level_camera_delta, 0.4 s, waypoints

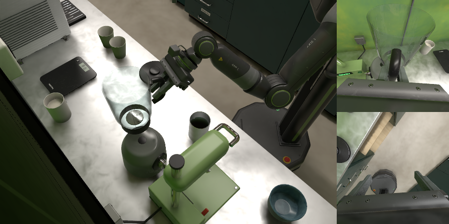R 26 795 1197, 0 100 0, 6 0 100, 110. L -47 712 551, -71 61 -37, -46 0 89, 18. Camera 1034, 0 83 56, 100 1 0

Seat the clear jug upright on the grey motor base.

R500500500500500500500 L525511457499494503482
